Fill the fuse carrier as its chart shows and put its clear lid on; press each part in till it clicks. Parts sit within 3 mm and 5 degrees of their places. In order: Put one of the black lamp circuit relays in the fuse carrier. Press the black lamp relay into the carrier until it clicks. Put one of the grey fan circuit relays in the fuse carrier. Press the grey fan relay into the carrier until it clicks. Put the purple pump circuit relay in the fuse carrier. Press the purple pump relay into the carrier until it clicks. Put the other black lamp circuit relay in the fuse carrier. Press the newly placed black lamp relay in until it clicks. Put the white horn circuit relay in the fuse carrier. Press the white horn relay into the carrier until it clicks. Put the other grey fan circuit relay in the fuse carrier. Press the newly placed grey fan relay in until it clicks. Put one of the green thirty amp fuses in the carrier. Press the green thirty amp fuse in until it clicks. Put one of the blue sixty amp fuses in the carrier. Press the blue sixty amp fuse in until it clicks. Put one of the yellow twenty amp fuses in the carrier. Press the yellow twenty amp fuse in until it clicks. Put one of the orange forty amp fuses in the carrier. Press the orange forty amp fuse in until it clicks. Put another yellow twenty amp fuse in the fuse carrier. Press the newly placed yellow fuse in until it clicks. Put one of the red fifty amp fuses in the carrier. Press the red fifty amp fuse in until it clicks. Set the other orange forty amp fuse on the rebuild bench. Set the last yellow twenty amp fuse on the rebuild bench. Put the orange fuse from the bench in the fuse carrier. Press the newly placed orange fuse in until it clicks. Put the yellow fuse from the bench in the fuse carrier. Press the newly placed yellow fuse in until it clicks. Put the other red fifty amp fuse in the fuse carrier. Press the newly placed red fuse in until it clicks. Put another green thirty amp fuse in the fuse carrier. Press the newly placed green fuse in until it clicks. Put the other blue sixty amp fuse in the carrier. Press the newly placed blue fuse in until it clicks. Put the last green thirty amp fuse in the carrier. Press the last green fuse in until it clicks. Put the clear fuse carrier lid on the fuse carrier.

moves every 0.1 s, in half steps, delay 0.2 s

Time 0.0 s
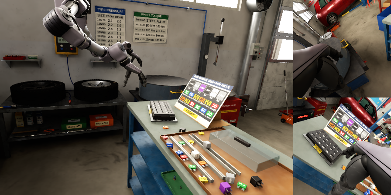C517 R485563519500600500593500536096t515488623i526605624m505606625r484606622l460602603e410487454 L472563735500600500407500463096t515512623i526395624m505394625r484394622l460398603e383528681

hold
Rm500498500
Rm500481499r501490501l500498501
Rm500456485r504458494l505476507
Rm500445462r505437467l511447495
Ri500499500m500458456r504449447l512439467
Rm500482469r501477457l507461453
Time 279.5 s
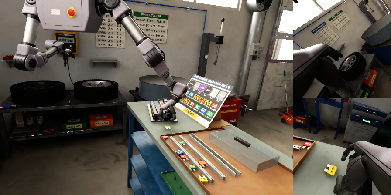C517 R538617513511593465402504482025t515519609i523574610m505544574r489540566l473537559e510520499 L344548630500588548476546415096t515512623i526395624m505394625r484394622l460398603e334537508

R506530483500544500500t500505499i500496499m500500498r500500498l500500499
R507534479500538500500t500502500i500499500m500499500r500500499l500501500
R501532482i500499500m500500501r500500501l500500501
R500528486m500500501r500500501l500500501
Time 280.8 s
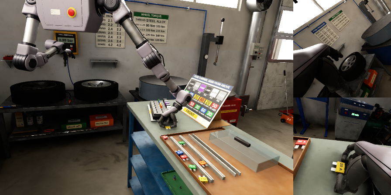C517 R539626508503593464400505504022t516521608i523572609m505543574r489540566l473538560e509524513 L344548630500588548476546415096t515512623i526395624m505394625r484394622l460398603e334537508

Ri499496501
Ri499496500
Ri500498500
Rt500499500l500500499
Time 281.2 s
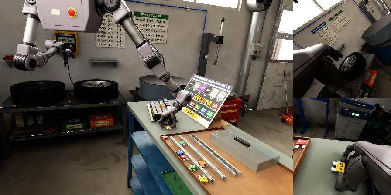C517 R539626508504593464400505504016t516525608i523568609m505543574r489540566l473538560e509524513 L344548630500588548476546415096t515512623i526395624m505394625r484394622l460398603e333537508

Rt500502499i500497499m500500497r500500498l500500498
Rt500504499i500495498r500500497l500500497
Rm500500497r500500497
R498500500t500506499i500494499m500500497r500500497l500500498
R498496500m500500497r500500497l500500498
R498486500
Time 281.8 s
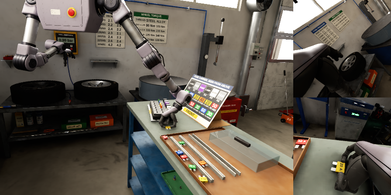C517 R539626508504593464400505504014t516526607i523565608m505544571r489540563l473538557e509524513 L344548630500588548476546415096t515512623i526395624m505394625r484394622l460398603e333537508

R498476500t500505499m500500497r500500497l500500498
R502464498t501503500i500497499m500500497l500500498
R500456500t501504499i500496498m500500497r500501497l500501498
R500460500i500495498m500500497l500501498
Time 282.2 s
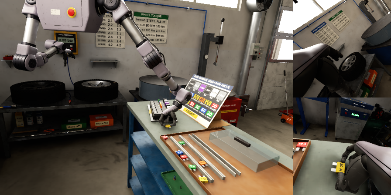C517 R539623508504593464400505503014t515526608i523565609m505544567r489540560l473538555e510523507 L344548630500588548476546415096t515512623i526395624m505394625r484394622l460398603e333537509

R498478498t501505498m500501498
R498494500t501506498i500494498m500501498r500501499l500501498
Rt501504499i500496499
Rt501502500i500497499m500500501r500501500l500501500
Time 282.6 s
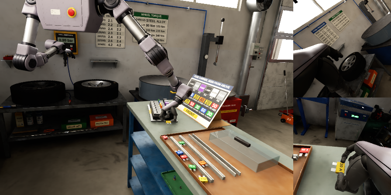C517 R539617508504593464400505503014t516526608i523565609m505544564r488541557l473539552e513516497 L344548630500588548476546415096t515512623i526395624m505394625r484394622l460398603e333537509

R500498498499502494500t501505499i500495498r500500501l500500501
R499496496496502484500t501508497i500492496
R499494494492504473500t501509497m500500499r500501500
R497494494493506467500t501510497i499490496r500501499l500501499
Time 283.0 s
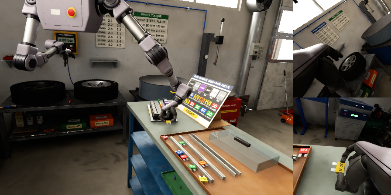C517 R539617508506593463400508504015t516526608i523565610m505544565r488542557l472539552e514516496 L344548630500588548476546415096t515512623i526395624m505394625r484394622l460398603e333537508

R497492496495508462500
R495490497497508462500r500500499
R496490501500510462500m500501499
R496490503505510463500
